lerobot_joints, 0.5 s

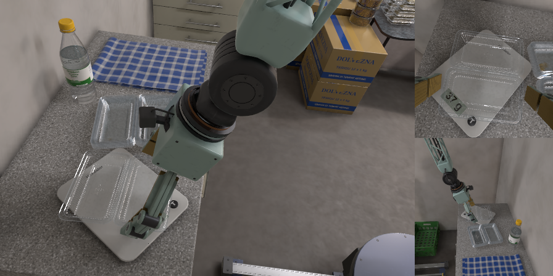R joints -3 54 108 5 -9 -3, 925 49 37, 45 1 -89, 3 -100 0, 176. Torso joints 160. Camera 808 385 575, 0 -68 -73, -99 -9 9
{"j1.pos": -3.4, "j2.pos": 54.2, "j3.pos": 107.6, "j4.pos": 4.9, "j5.pos": -8.9, "j6.pos": -3.3, "grip.pos": 100, "t1.pos": 160.3}

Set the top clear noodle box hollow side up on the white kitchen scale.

{"j1.pos": -3.5, "j2.pos": 49.4, "j3.pos": 112.2, "j4.pos": 5.6, "j5.pos": -9.3, "j6.pos": -4.0, "grip.pos": 100, "t1.pos": 160.3}
